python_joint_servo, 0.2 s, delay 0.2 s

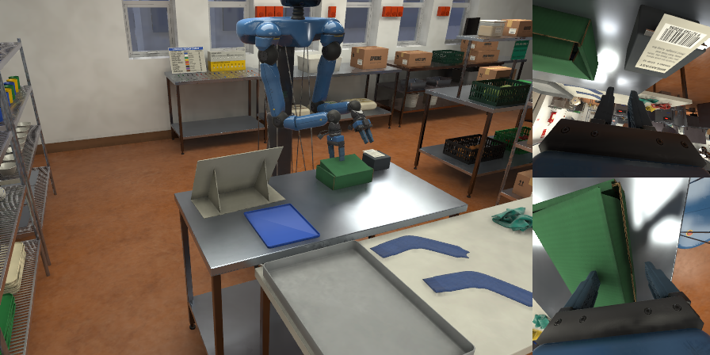R joints -33 8 101 -5 -97 -56, 463 12 106, 22 4 -98, -98 4 -21, 80. L joints 6 -19 128 7 -64 -9, 465 232 168, 71 -3 -71, 4 100 0, 27. Torso joints 828. Base. Camera 2038 -1325 927, -79 45 -42, 49 87 2
right.servo_j([-0.582, 0.139, 1.755, -0.089, -1.691, -0.972])
right.gripper.move(0.080)
left.servo_j([0.100, -0.337, 2.239, 0.114, -1.124, -0.149])
left.gripper.move(0.027)
torso.move(0.828)
base.move(0.000, 0.000, 0.000)

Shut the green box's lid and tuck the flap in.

right.servo_j([-0.601, 0.154, 1.663, -0.111, -1.679, -0.949])
left.servo_j([0.101, -0.335, 2.238, 0.116, -1.124, -0.150])
